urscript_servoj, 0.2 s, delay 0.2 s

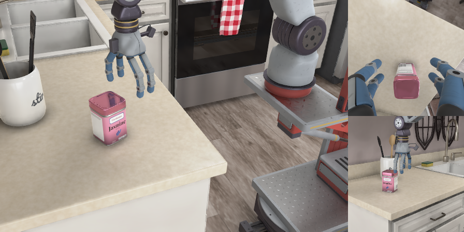R joints -4 28 93 0 59 -109, 850 37 139, 0 0 -100, -39 92 0, 105, tips 18 -60 146, 18 60 147, -18 60 147, -18 -60 147. Torso joints 428. Camera 1098 917 626, -33 -77 -55, -92 39 1
servoj([-0.0657, 0.4897, 1.6194, -0.0027, 1.0365, -1.9069])
rq_move(44)
set_thumb([0.018, -0.060, 0.146])
set_index([0.018, 0.060, 0.147])
set_middle([-0.018, 0.060, 0.147])
set_ring([-0.018, -0.060, 0.147])
set_torso([0.428])

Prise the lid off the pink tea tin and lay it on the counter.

servoj([-0.0772, 0.5607, 1.5418, -0.0046, 1.0394, -1.8832])
set_index([0.018, 0.061, 0.147])
set_middle([-0.018, 0.061, 0.147])
set_ring([-0.018, -0.061, 0.147])
